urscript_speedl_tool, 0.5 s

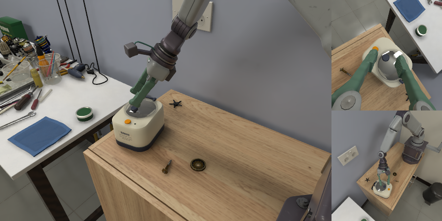R -89 356 538, -58 82 -4, -7 0 100, 40. Camera 511, -2 61 80, 100 3 0

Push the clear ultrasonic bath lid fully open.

speedl(in_tool([-0.020, -0.001, 0.063, 0.00, 0.00, 0.00]), a=5)
rq_move(160)
